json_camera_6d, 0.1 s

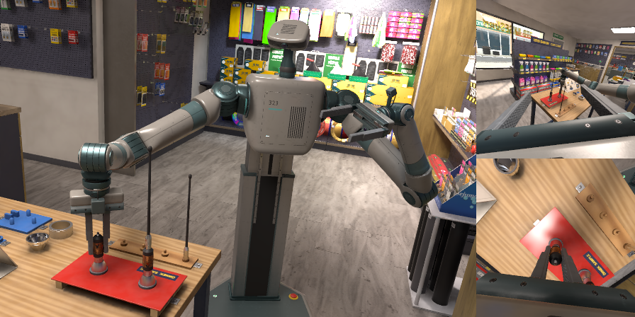R -378 242 1099, -9 95 30, 93 -4 37, 26. L 301 -100 1226, -89 18 -42, -44 -58 69, 128. Base. Camera 695, 8 -95 -30
{"right": {"position": [-0.378, 0.242, 1.099], "rotation": [-0.366, -0.314, 0.876, 0.927, -0.037, 0.374], "gripper": 0.026}, "left": {"position": [0.301, -0.100, 1.226], "rotation": [0.117, -0.797, -0.592, -0.444, -0.575, 0.687], "gripper": 0.128}, "base": [0.000, 0.000, 0.000]}

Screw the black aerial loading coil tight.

{"right": {"position": [-0.376, 0.242, 1.100], "rotation": [-0.359, -0.315, 0.879, 0.930, -0.035, 0.367], "gripper": 0.039}, "left": {"position": [0.301, -0.100, 1.226], "rotation": [0.118, -0.798, -0.591, -0.443, -0.575, 0.687], "gripper": 0.128}, "base": [0.000, 0.000, 0.000]}
